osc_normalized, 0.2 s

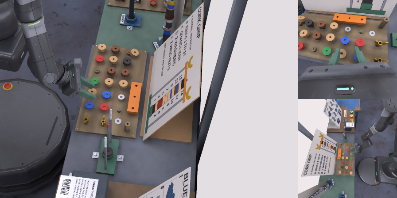R 451 -160 49, 67 23 -71, 33 -94 1, 42. Base. Camera 753 -1185 1402, -6 61 -79, 98 18 7

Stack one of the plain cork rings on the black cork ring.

[-0.021, 0.094, 0.002, 0.000, 0.000, 0.000, 0.24, 0.000, 0.000, 0.000]
